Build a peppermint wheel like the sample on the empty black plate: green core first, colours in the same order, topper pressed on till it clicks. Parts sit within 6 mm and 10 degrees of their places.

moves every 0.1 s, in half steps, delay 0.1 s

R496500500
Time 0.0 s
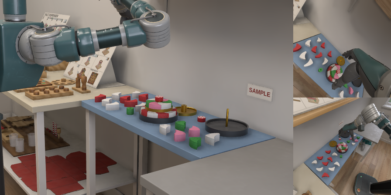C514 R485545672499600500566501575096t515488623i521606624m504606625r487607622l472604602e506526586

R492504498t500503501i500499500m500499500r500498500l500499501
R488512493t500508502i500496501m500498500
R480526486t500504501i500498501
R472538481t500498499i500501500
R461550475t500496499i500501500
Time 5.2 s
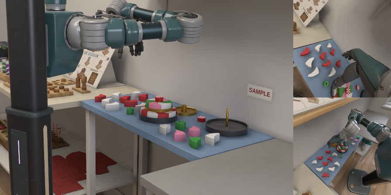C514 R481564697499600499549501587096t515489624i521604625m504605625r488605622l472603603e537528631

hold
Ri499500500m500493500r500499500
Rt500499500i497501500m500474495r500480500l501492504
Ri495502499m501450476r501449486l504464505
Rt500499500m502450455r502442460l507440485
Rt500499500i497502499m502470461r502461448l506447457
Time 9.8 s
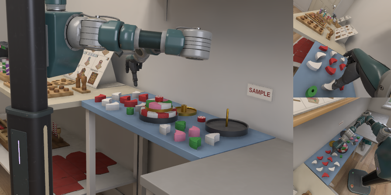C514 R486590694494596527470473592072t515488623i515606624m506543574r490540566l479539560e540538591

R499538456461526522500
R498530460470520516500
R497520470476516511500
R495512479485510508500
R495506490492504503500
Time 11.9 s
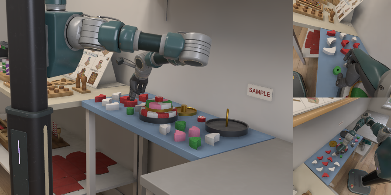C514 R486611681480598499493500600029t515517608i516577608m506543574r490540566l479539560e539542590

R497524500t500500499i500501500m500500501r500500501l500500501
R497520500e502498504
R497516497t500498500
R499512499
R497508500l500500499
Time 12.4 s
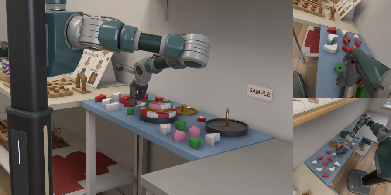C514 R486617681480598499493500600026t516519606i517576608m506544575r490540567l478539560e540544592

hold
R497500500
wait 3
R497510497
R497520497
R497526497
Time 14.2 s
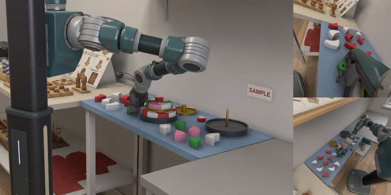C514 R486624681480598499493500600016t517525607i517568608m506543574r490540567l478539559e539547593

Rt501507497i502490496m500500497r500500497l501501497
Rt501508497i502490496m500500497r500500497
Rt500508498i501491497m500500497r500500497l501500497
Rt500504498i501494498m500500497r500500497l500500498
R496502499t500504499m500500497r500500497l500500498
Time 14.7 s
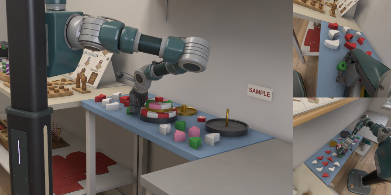C514 R486624681480598499493500600015t517525606i518566607m506543570r490540563l479540556e539547593

Rt500505498i501493498m500500497r500500497l500500498
Rt499504498i500494498m500500497r500501497l500501498
Ri501493498m500500497l500501498
Rt499506498i501492497m500500497r500501498l500501498
R497494500t500507497i502491496m500501498r500501498
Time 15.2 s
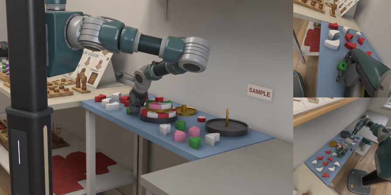C514 R486624681480598499493500600015t517526607i517567608m506543565r490541558l478541552e539547593

R499480499t500508497i502490496l500501499
R500456497t500507497i502491496m500501499r499501499
R505434494500502500500t500504498i501493497m500501499r499501499l500501499
R519418488500504500500t499503499i500494498r500502499
R543410477500506500500r500501500
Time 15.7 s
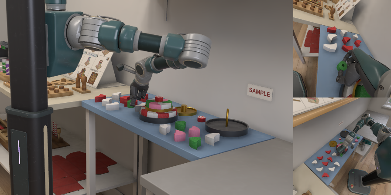C514 R487614680480598499495500600015t517526607i518567608m506545563r490542556l478542551e539543590

R565418465500506500500i501494498m500500501l501500501
R584440455500506500500t500504498i501493497
R595466449500508500500t500505498i501492497
R602484447500508500500t500506497i501491496r500500499
R604494446500508500500t500503498i501494497m500500499l500500499
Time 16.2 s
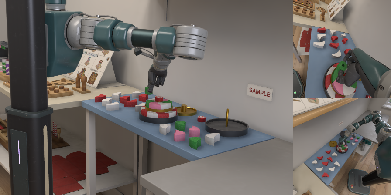C514 R508598669480598501501499600015t517526607i517567608m506545563r490543557l478542551e532534568

R604498446500508500500i501494498e468494443
R604500446500508500500l500499500e470500453
R604500446499510499500m500500501r500500501
R605500444499510499500
R605500444499508499500
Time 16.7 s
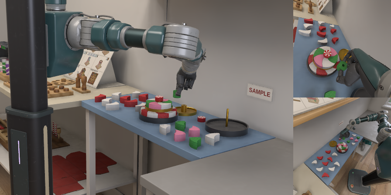C514 R536598655480598502509499600015t517526607i517567608m506545563r490543556l478541551e524532554

R605500444500508500500
R604500446500508500500
R604500446499508499500i501493497r500500499
R605500447499506499500t500505498i502492497m500500499e512510514
R596500452500506497500i502491496l500501500e516510518
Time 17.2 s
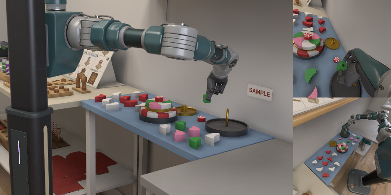C514 R564598640480598504516500599015t517526607i517567608m506545564r490543556l478541551e522532552

R577500460t500507497i502490496e516506520
R555502469499502499500t500508497e515502519
R534506480t500507497e512502516
R518506489t500504498i501493497e509502514
R507504495t499503499i500494498e506500508
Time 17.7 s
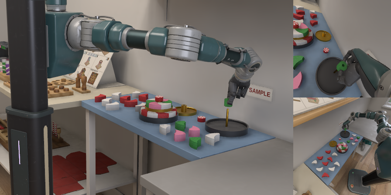C514 R581600632480598504519500598015t517526607i518567608m506545563r490543556l478542551e526534557

Re505500507
R497502500m500500501
Rt500503498
hold
hold
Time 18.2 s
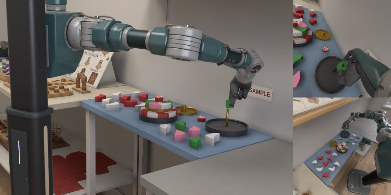C514 R582600631480598504519500598015t516526607i517567608m506545563r490543556l478542551e526534558

hold
R492498500
R487498502
R489500503
R492500503
R494504500
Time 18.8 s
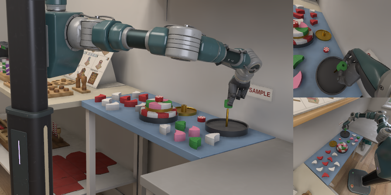C514 R580601632480598504519500598015t517526607i517567608m506545564r490543556l478542551e526534557

R496506499
R497508500
R497510500
R497518500
R497524500
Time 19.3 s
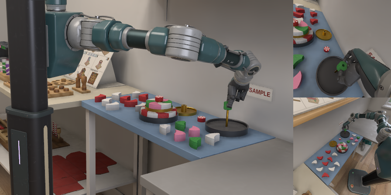C514 R580603632480598504519500598015t517526607i517567608m506545564r490543556l478542551e526534557

R497534500
R496542499
R497546500
R497546500
R497540500i501494497
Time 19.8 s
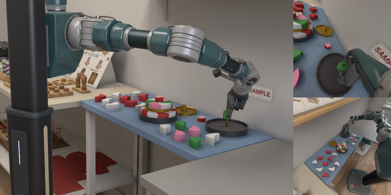C514 R580613632480598504519500598015t517526607i517567608m506545564r490543556l478542551e528534560

R496530499t500502499i501495498
R497516500t500501500i500498500
R497508500t500499500i500501500
R497504500t500498500
Rt500498500i500502500
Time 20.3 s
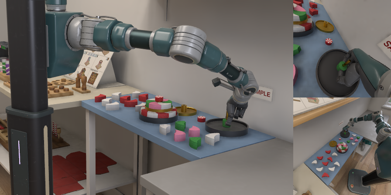C514 R580620632480598504519500598016t517525607i517567609m506545564r490543556l478542551e530535563

Rt500497500i500503500
Rt499496500i499506500m500500502r500499501l500499501
Ri499504499m500499505r500497503l500500503
Rt500499499m500500506r500498506l500499504
Rm500500506l501498506
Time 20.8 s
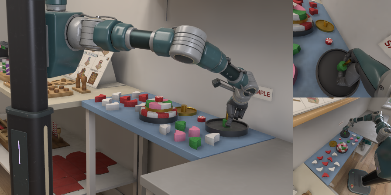C514 R580620632480598504519500598024t516520607i516573608m506545566r490541557l478541552e530535563

Rm500499505r500500503
Rm500499504r500500502l501500502
Rr500500502l500500502
R496486499m500500503r500500502
R496464499r500500502
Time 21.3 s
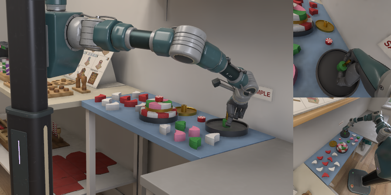C514 R580620632481598504519500598023t516520606i516573608m506543573r490540563l478540558e530535563

R496438499r500500502l501499501
R497418500
R497420500m500500499
R497438500
R497464500
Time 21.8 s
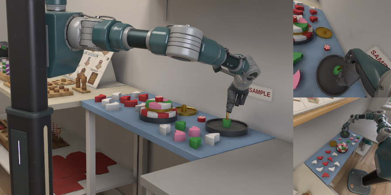C514 R580605632481598504519500598023t516520606i516573608m506543575r490540566l479539560e526533558

R497484500
Re500508497
hold
R497498500
hold
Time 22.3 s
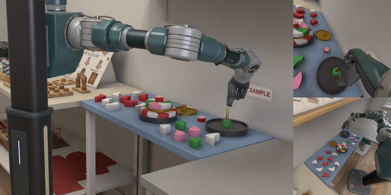C514 R580601632481598504519500598023t516520606i516573608m506543574r490540566l479539560e526534557

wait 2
Rt500498505i499503506
Rt502490513i498513514
Rt500479517i498525516
Rt499472511i500526508
Rt499478504i501516501
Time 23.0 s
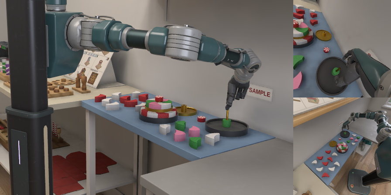C514 R580600632480598504519500598050t517505622i514595625m506543574r490540566l479539560e526534557

Rt498489499i501506499
Rt499496499
hold
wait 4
R489488503t500510502i500490502
R476476511500498497500t500516502i500484502
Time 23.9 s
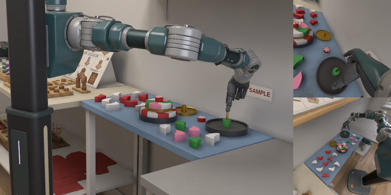C514 R580600632480598504519500598072t515488623i515605624m506543574r490540566l479539560e526534557

R453474525501494496500t500515501i500485501
R431478537500490494500t500511500i500489500
R410484551498486493500t500510500i500489500
R395490558500482492500t500513500i500489500
R388496563500478492500t500511500i500490500
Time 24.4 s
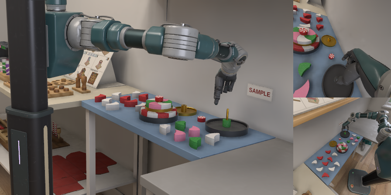C514 R567595640484599502512500599042t515507625i515584626m506543574r490540566l479539560e523532553

R388498563500478492500t500508500i500495500
R388500563501476490500t500502500i500497500
R387500562502476489500t500502500
R387500562502474489500t500502499i500494499l500500499
R387498562502474489500t500501500i500499500
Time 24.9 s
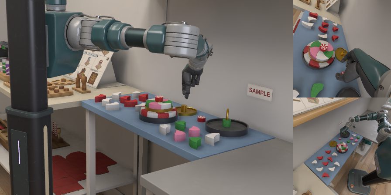C514 R538595656493600500491499600026t515518625i515575626m506543574r490540566l479539560e525531556

R390500562502474489500
R389500562504474487500i500502500
R388500560504474487500
R387500559505474488500
R387500562505474488500e539506603
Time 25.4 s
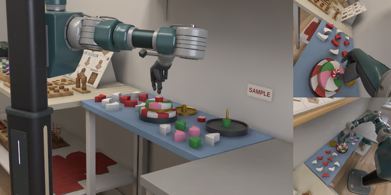C514 R510596673505600502468500595024t515519625i515574625m506543574r490540566l479539559e534535571

R388500560504476490500e534500617
R390504562507476490500e525504623
R389514559505478491500
R393530554505480491500
R403548550507482493500
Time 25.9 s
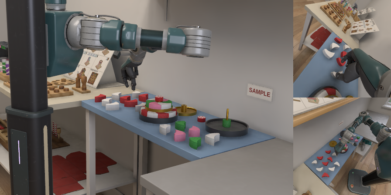C514 R482597689513599508448500585024t515519625i515574625m506543574r490540566l479539559e541538603

R431562534507484495500
R460564520503488497500
R483552506501494499500e492526517
R493534502
R497518500
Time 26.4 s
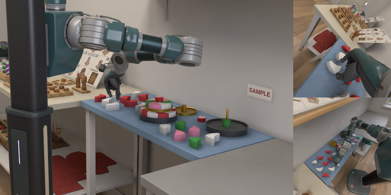C514 R467611698516598513438500578024t515519625i515574625m506543574r490540566l479539559e538549624

hold
R497502500
hold
hold
R499500499501500499500
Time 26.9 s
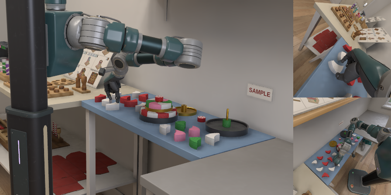C514 R467614698516598513438500578024t515519625i515574625m506543574r490540566l479539559e538550624

hold
hold
R499508499
R500518500500498500500
R500526500
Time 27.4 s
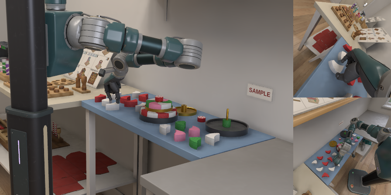C514 R467615698516598514438499578024t515519625i515574625m506543574r490540566l479539559e538551623

R499530499t500504499i500498500
R497524497t500506499i500496500
R497514500t500506500i500496500
R497506500i500496500
Rt500503500i500496500
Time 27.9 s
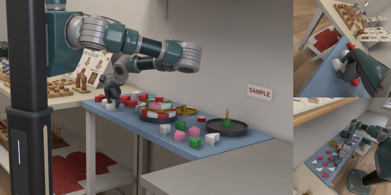C514 R467621698516598514437499578017t515525624i515570625m506543574r490540566l479539559e537554623

Rt500504500i500496500
Rt500502500i500495500
Rt500504499i500496499
Rt501512497i502488497m500500497r500501498l500501498
Rt502520494i503481494r500500497l501500497
Rt502521493i503480493m500500497r500500497l501500497
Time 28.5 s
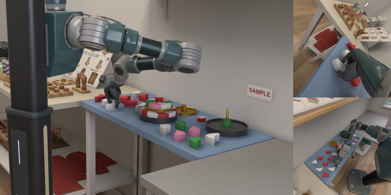C514 R467621698516598514437499578013t516527624i516567625m506543573r490540565l479539559e537554623

R499496499t501522493i502479493m500500497r500500497l501501498
R499484499m500500497r500500497l500500498
R499466499m500500497r500500497l500500498
R500440497m500500497r500500497l500500498
R505420494500498500500
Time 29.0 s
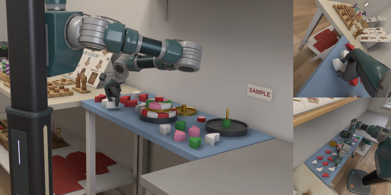C514 R467618698516598514437499578012t515528624i515566625m506544568r490540560l479539555e538552623

R522402488m500500497r500501497l500501498e516434468
R542398478500496500500e516428441
R569422463e513438403
R591456451499496499500m500501498r499501499l500501499
R607482446
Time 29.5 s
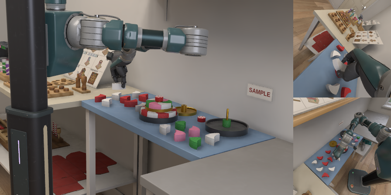C514 R476595693516598515435499576012t515528624i515566625m506544564r491541557l479541552e541537610

R609494446500496500500
R609498446500496500500r500502499
R609500446500496500500
R609500446499494499500
R609500446499494499500
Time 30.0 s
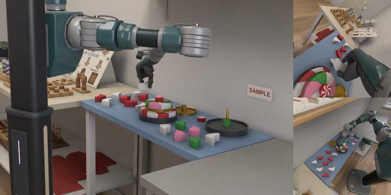C514 R505593679515598515433499574012t515528624i515566625m506545563r490543556l478541551e537534578

R609498446
R611498444500496500500
R611498444499494499500
R609498446499494499500
R609498446
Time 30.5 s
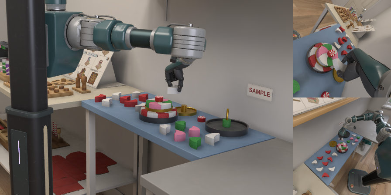C514 R535593664514598516430499571012t515528624i515566625m506545563r490543556l478541551e530533564

R611500444500496500500
R609500443499496499500
R609498446499496499500
R609498446499496499500
R608500447499496499500
